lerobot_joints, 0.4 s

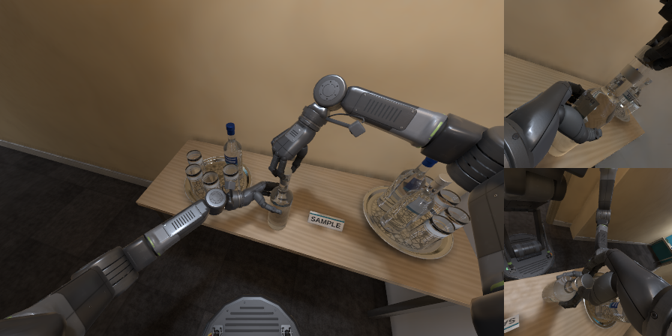R joints 88 37 -85 88 123 -80 -71, 426 -99 299, 0 1 -100, -51 86 0, 24, tips 17 27 124, 24 65 125, 7 66 125, -10 43 56, -22 42 51. L joints 31 21 -56 82 110 -29 3, 424 -101 149, -36 -89 -27, -93 38 -1, 65, tips 16 -7 124, 22 -86 125, 5 -88 125, -12 -87 121, -27 -84 109. Torso joints 348. Base. Head 0 47. Camera 74 -1 699, 67 0 -74, 0 -100 0
{"right_j1.pos": 87.7, "right_j2.pos": 37.0, "right_j3.pos": -84.9, "right_j4.pos": 88.3, "right_j5.pos": 122.6, "right_j6.pos": -80.2, "right_j7.pos": -71.4, "right_grip.pos": 25, "right_thumb_x.pos": 16.7, "right_thumb_y.pos": 26.6, "right_thumb_z.pos": 124.0, "right_index_x.pos": 23.6, "right_index_y.pos": 65.0, "right_index_z.pos": 125.1, "right_middle_x.pos": 6.6, "right_middle_y.pos": 66.2, "right_middle_z.pos": 124.7, "right_ring_x.pos": -10.0, "right_ring_y.pos": 43.0, "right_ring_z.pos": 55.9, "right_little_x.pos": -21.7, "right_little_y.pos": 41.6, "right_little_z.pos": 51.3, "left_j1.pos": 31.0, "left_j2.pos": 20.6, "left_j3.pos": -55.6, "left_j4.pos": 81.7, "left_j5.pos": 109.7, "left_j6.pos": -29.0, "left_j7.pos": 2.8, "left_grip.pos": 67, "left_thumb_x.pos": 16.5, "left_thumb_y.pos": -6.9, "left_thumb_z.pos": 124.3, "left_index_x.pos": 22.0, "left_index_y.pos": -85.5, "left_index_z.pos": 125.2, "left_middle_x.pos": 5.3, "left_middle_y.pos": -87.6, "left_middle_z.pos": 125.2, "left_ring_x.pos": -11.6, "left_ring_y.pos": -86.9, "left_ring_z.pos": 121.5, "left_little_x.pos": -26.6, "left_little_y.pos": -84.2, "left_little_z.pos": 109.4, "t1.pos": 348.1, "forward.pos": 0.0, "left.pos": 0.0, "turn_left.pos": 0.0, "pan.pos": -0.1, "tilt.pos": 47.0}

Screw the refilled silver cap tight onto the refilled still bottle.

{"right_j1.pos": 87.6, "right_j2.pos": 36.8, "right_j3.pos": -84.9, "right_j4.pos": 87.7, "right_j5.pos": 122.5, "right_j6.pos": -80.3, "right_j7.pos": -71.8, "right_grip.pos": 10, "right_thumb_x.pos": 18.2, "right_thumb_y.pos": 50.6, "right_thumb_z.pos": 116.0, "right_index_x.pos": 21.4, "right_index_y.pos": 51.6, "right_index_z.pos": 121.0, "right_middle_x.pos": 6.0, "right_middle_y.pos": 54.6, "right_middle_z.pos": 120.0, "right_ring_x.pos": -10.1, "right_ring_y.pos": 43.3, "right_ring_z.pos": 55.7, "right_little_x.pos": -21.3, "right_little_y.pos": 41.6, "right_little_z.pos": 51.4, "left_j1.pos": 30.6, "left_j2.pos": 20.5, "left_j3.pos": -55.3, "left_j4.pos": 80.8, "left_j5.pos": 109.9, "left_j6.pos": -29.4, "left_j7.pos": 1.8, "left_grip.pos": 52, "left_thumb_x.pos": 10.0, "left_thumb_y.pos": -56.9, "left_thumb_z.pos": 110.3, "left_index_x.pos": 20.2, "left_index_y.pos": -59.6, "left_index_z.pos": 121.5, "left_middle_x.pos": 4.2, "left_middle_y.pos": -71.8, "left_middle_z.pos": 123.1, "left_ring_x.pos": -11.8, "left_ring_y.pos": -79.6, "left_ring_z.pos": 121.2, "left_little_x.pos": -26.1, "left_little_y.pos": -83.1, "left_little_z.pos": 109.6, "t1.pos": 347.8, "forward.pos": -0.1, "left.pos": 0.0, "turn_left.pos": 0.0, "pan.pos": 0.0, "tilt.pos": 47.0}
